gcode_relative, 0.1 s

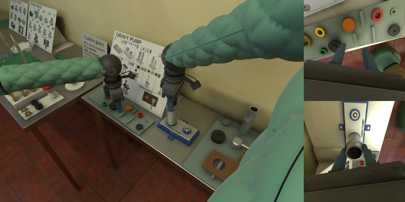R 838 -348 136, 0 0 -100, -96 28 0, 41. L 866 -108 68, 0 0 -100, -87 -49 0, 44. Base. Camera 310 -368 637, 72 14 -68, 16 -99 -3

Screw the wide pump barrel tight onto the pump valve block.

T1 G91 G1 X-0.2 Y0.0 Z-0.4 A0.0 B0.0 C-6.1 S31.0
